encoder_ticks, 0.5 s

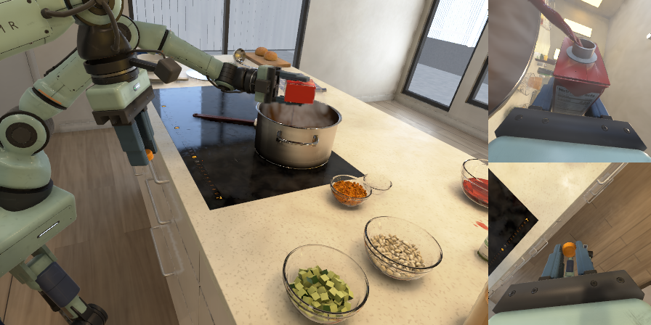R joints -8 38 65 69 -57 97 -131, 377 57 219, 18 10 -98, 21 -97 -6, 26. L joints 39 22 2 76 105 51 149, 545 495 229, 99 -15 4, -2 12 99, 51. Torso joints 291. Camera 668 -309 479, -26 82 -51, 93 35 8
1955,2485,2793,2833,1400,3153,556,26,2495,2303,2074,2916,3242,2628,3740,51,291

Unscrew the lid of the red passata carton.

1956,2484,2794,2835,1401,3152,556,0,2494,2301,2074,2917,3240,2627,3741,45,292
